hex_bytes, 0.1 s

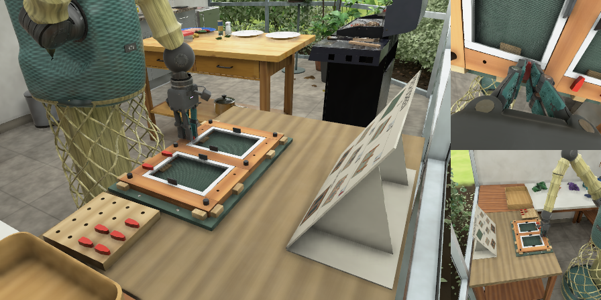R -141 439 933, 0 100 0, -52 0 -85, 13. Base. Camera 493, -3 48 88, 100 5 0

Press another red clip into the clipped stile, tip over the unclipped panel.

800800800800800800FF2800800800
